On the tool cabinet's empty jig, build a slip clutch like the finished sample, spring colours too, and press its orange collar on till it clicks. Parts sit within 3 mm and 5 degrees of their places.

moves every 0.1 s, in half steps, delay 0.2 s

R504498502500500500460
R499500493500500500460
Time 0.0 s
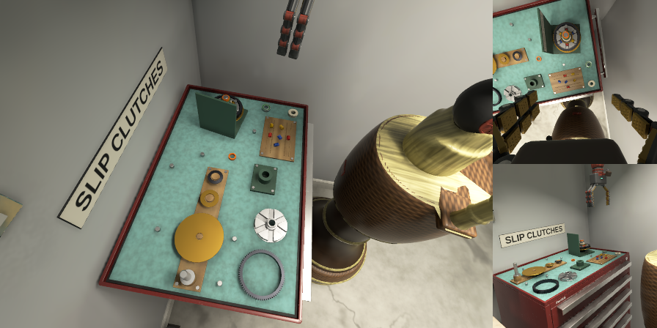C558 R531574383499600500532500595132e627474352

R494504479500500500460
R482512454
R471522428499500501460
R461530408499500501460
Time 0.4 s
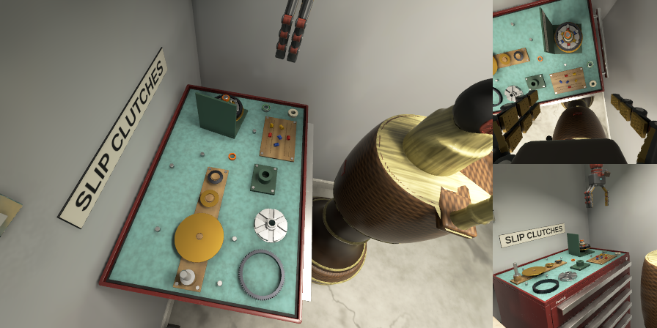C558 R530575380500600500532500595127e627474352

R458532399499500501460
R458532397500500500460
R458532397499500501460
R457530398497500503460
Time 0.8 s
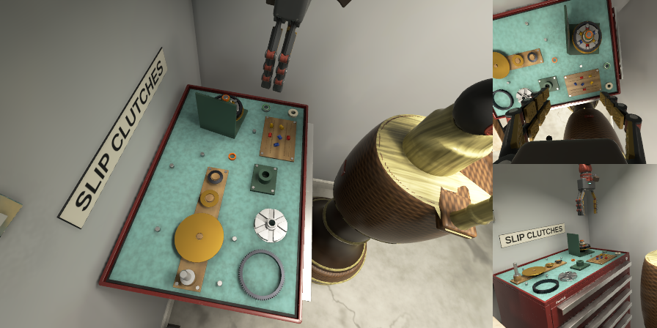C558 R521582361500600500532500595093e621475350

R457532398497500503460
R457532398499500501460
R458532397499500501466
R458530397
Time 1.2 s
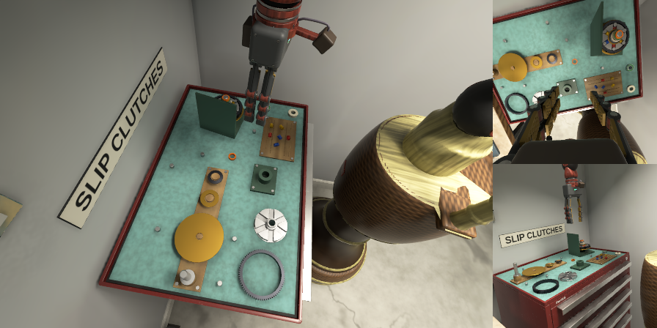C558 R511589340500600500532500595056e611478345

R457530398
R457532398
R456532397
R456532397
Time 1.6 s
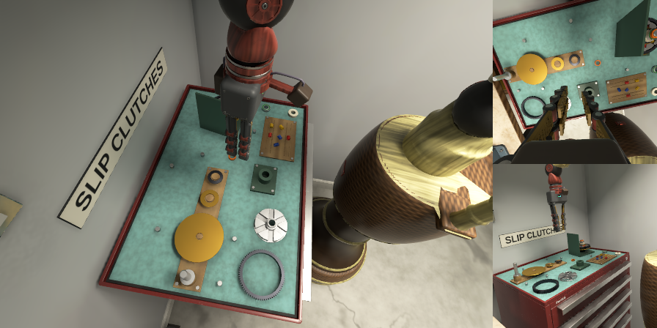C558 R502596319500600501532500595027e599483338

R456530397
R457530398
R457530398
R457532398
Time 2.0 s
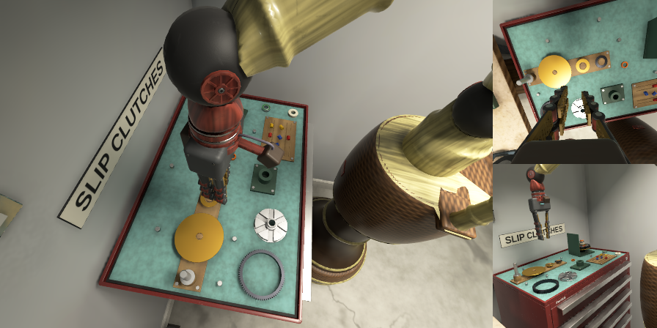C558 R492604297500600500532500595027e586490328

R456532397
R457534401
R461538408
R471538431
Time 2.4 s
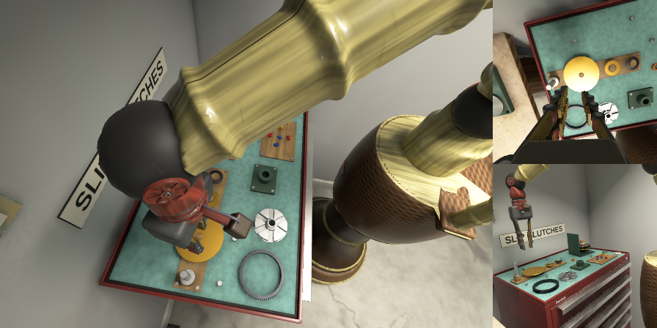C558 R483611276500600500532500595027e575501317

R484534463
R495522488
hold
R503496503
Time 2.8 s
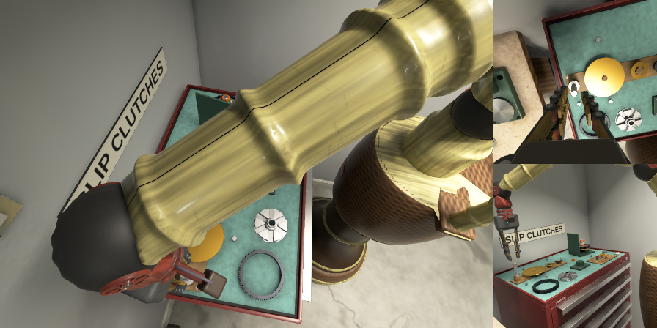C558 R477619263500600500532500595027e567512308

hold
hold
hold
hold
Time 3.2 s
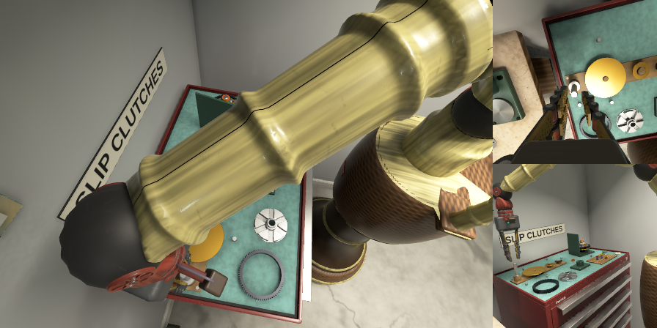C558 R477620263499600500532501595027e567513308

R506492503
hold
hold
hold
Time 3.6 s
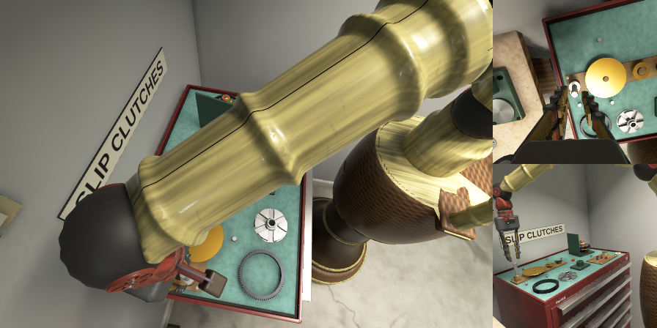C558 R477620263499600499532501595027e567513308

hold
R503504500
R506514500
R506530500
R504538502
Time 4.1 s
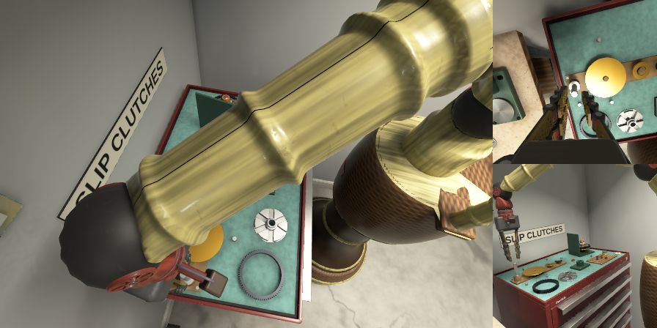C558 R477620263499600499532501595027e567513308

R504534502
R504522502
R504508502
hold
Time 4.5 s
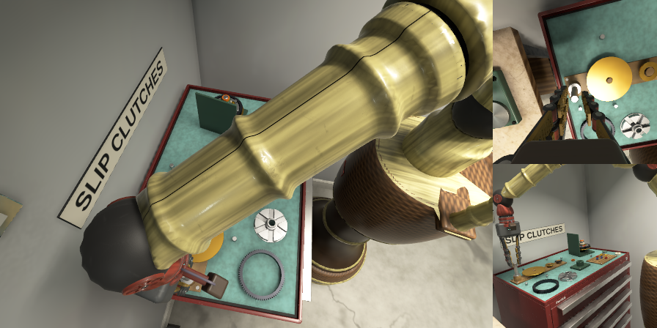C558 R477627263499600500532501595027e565515307

hold
R501496501499498501481
R501496501
R503496503500500500500
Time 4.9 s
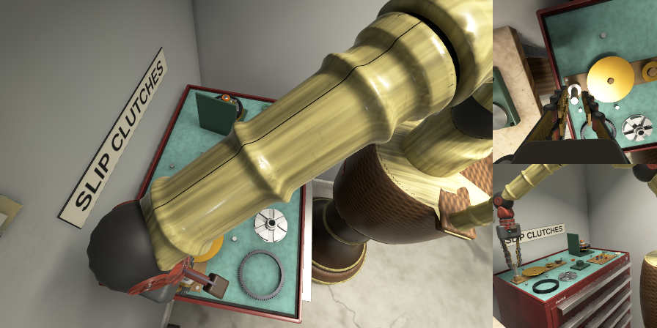C558 R477629263499600499532501595027e565516307

hold
hold
hold
hold
